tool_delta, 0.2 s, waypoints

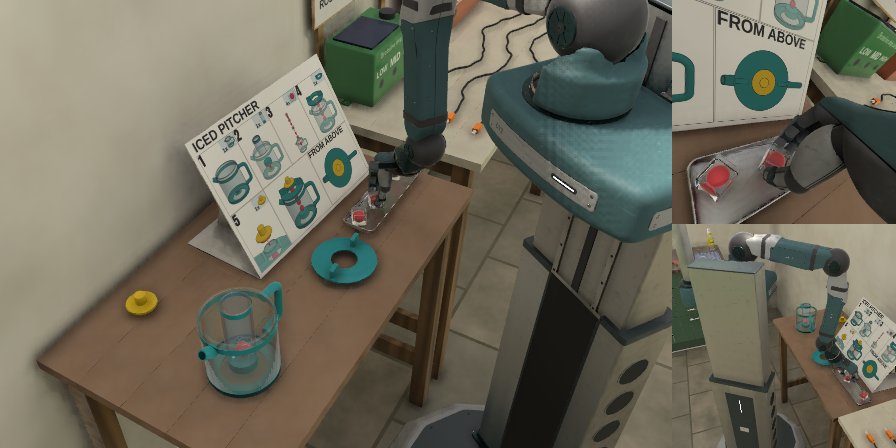R 88 940 1184, -23 97 -3, -16 0 99, 25, tips 15 26 124, 21 65 126, 4 66 125. Base. Camera 974, 0 65 76, 100 0 0

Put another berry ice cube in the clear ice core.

R510493476500500499485t501513497i500490497m500496499 B500500500
